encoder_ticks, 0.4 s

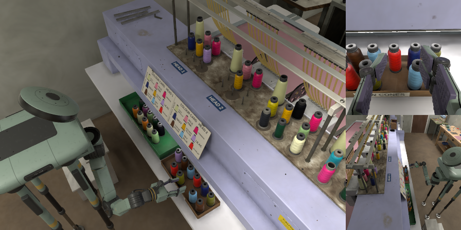R joints 107 30 -30 124 -102 89 -26, 518 -404 179, 95 -4 -32, -4 -100 0, 54. Torso joints 610. Base. Camera 184 -1057 1561, 31 59 -75, 85 -53 -7
3269,2388,1710,3461,890,3060,1752,54,610,0,0,2048

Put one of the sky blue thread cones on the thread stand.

3296,2353,1719,3381,905,3070,1630,54,610,0,0,2048
